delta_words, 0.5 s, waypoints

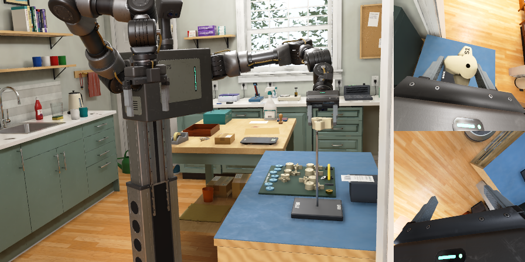R -143 147 1178, 0 100 0, 74 0 67, 110. L 417 252 1443, -21 70 -68, -95 0 30, 71. Base. Camera 577, -1 18 98, 100 5 0

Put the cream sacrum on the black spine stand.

R right 0 L down 11 close 10 B500500500
